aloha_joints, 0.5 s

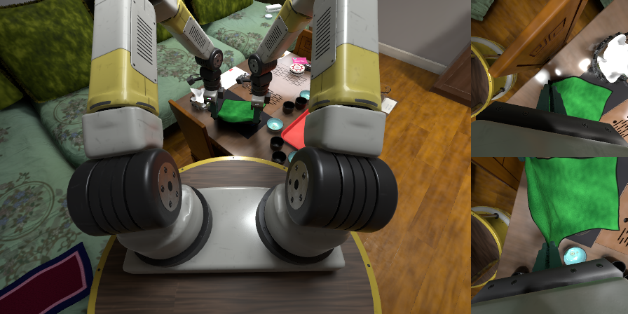R joints 3 55 10 101 -37 30 -44, 605 -100 734, 0 0 -100, 98 -18 0, 4. L joints 3 59 13 93 -37 36 -65, 639 80 734, 0 0 -100, 98 -19 0, 5. Camera -62 -1 1391, 58 -1 -82, -1 -100 0
[0.057, 1.028, 0.235, 1.615, -0.652, 0.622, -1.137, 0.05, 0.060, 0.965, 0.179, 1.756, -0.642, 0.523, -0.768, 0.04]

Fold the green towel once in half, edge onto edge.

[0.089, 0.856, 0.330, 1.579, -0.561, 0.838, -1.222, 0.05, 0.100, 0.782, 0.292, 1.722, -0.541, 0.753, -0.858, 0.05]
